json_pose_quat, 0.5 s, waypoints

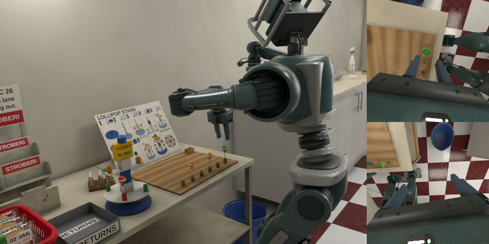R 307 -383 318, 0 0 -100, 0 -100 0, 110. L 358 -110 145, -6 -16 -98, -97 26 2, 40. Base. Camera -250 1166 565, 52 -82 -24, -85 -53 -6
{"right": {"position": [0.307, -0.383, 0.318], "rotation": [0.000, 1.000, 0.000, 0.000], "gripper": 0.110}, "left": {"position": [0.358, -0.110, 0.145], "rotation": [0.074, 0.607, -0.790, 0.045], "gripper": 0.040}, "base": [0.000, 0.000, 0.000]}

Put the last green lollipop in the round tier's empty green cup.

{"left": {"position": [0.361, -0.123, 0.085], "rotation": [0.075, 0.606, -0.790, 0.051]}}
